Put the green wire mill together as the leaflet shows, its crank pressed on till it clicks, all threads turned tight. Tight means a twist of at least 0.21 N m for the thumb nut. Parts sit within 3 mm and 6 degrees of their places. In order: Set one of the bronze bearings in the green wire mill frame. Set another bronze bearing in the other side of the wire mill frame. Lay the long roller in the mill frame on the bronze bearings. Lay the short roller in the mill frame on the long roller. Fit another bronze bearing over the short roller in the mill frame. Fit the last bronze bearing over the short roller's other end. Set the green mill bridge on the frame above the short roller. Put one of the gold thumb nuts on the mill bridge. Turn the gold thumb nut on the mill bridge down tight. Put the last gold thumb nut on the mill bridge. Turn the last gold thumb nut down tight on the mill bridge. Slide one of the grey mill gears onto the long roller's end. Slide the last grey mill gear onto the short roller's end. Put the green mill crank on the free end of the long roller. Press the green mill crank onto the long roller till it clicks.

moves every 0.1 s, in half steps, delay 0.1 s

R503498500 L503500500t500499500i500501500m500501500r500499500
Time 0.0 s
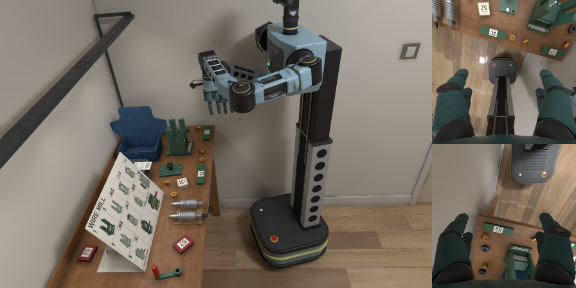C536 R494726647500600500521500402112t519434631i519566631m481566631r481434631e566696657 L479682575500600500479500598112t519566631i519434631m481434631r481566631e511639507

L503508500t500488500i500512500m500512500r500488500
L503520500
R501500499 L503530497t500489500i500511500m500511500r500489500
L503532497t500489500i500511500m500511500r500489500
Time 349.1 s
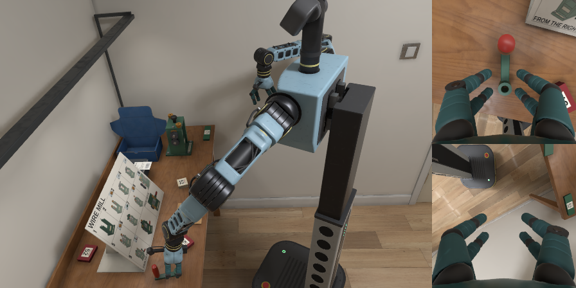C536 R539688583500600500416500554055t518465631i519536631m481535631r481464631e609637613 L435764418480598496483500598039t519528631i519473631m481472631r481528631e484646399

L500526500
L503518500
hold
hold
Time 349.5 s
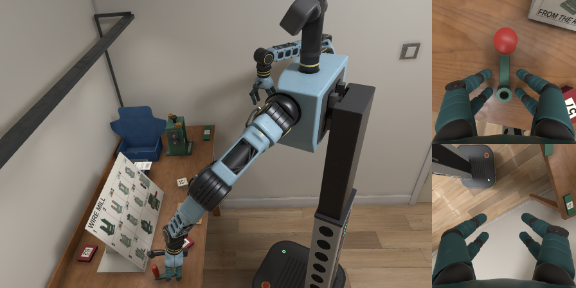C536 R539688583500600500416500554055t518465631i519536631m481535631r481464631e609637613 L435768418480598496483500598039t519528631i519473631m481472631r481528631e482649402

Lt500494500i500506500m500506500r500494500
Lt500498500i500502500m500503500r500498500
Lt500494499i500509498m500509498r500491498
Lt500495500i500505500m500506500r500495500
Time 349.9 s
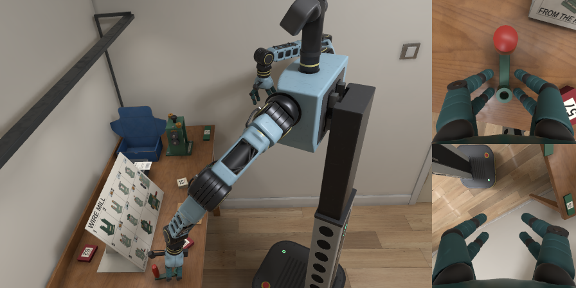C536 R539688583500600500416500554055t518465631i519536631m481535631r481464631e609637613 L435769418480598496483500598033t519525631i519476631m481476631r481525631e482649402

Li500505500
Lt500496501i500503501m500504501r500497501
Lt500499500i500501500m500502500r500498500
Lt500495498i500508497m500509497r500491497
Lt500491496i500515494m500516493r500484494
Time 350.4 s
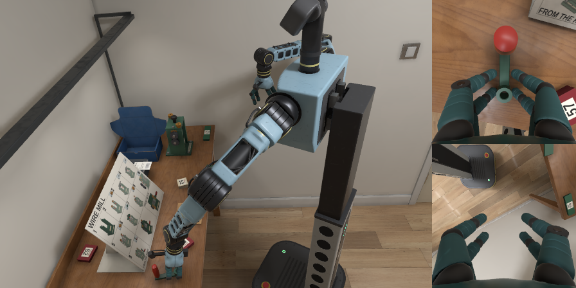C536 R539688583500600500416500554055t518465631i519536631m481535631r481464631e609637613 L435768418480598496483500598022t519519631i519481631m481480632r481521631e482649402

Lt500489495i500517493m500519492r500480492
Lt500492497
Lt500497499i500506498
hold
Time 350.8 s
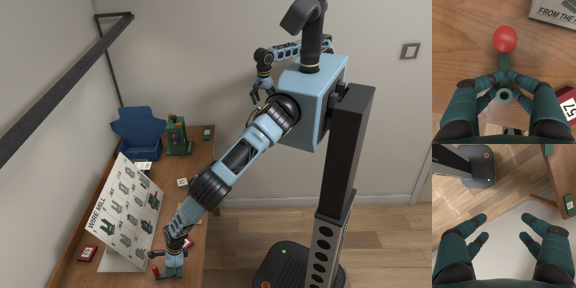C536 R539688582500600500416500554055t518465631i519536631m481535631r481464631e609637613 L435769418480598496483500598000t519509627i519496625m481482631r481520631e482649402

Lt500505502i500494503m500509497r500490497
Lt500508503i500488504m500503499r500497499
Lt500506502i500491503m500506498r500494498
Lt500498499i500501499m500514495r500486495
Lt500492497i500511496m500519493r500481493
